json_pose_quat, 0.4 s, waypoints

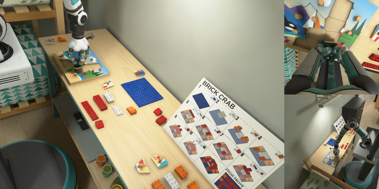R 439 173 84, -1 0 -100, -56 -83 0, 8, tips 0 -11 146, 10 -3 147, 6 9 147, -8 10 147, -13 -4 146. Base. Camera 68 -768 792, 51 55 -67, 81 -56 16
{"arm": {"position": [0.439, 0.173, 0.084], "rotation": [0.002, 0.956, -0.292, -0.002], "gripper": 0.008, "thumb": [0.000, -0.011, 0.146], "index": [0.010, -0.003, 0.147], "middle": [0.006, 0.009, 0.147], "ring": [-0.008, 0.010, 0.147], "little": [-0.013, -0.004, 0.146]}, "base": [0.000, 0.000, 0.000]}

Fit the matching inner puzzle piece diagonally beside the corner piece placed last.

{"arm": {"position": [0.458, 0.181, 0.049], "rotation": [0.001, 0.956, -0.294, -0.001], "gripper": 0.000, "thumb": [0.000, 0.000, 0.140], "index": [-0.006, 0.000, 0.137], "middle": [-0.004, -0.003, 0.137], "ring": [0.002, -0.003, 0.137], "little": [0.001, 0.002, 0.137]}}
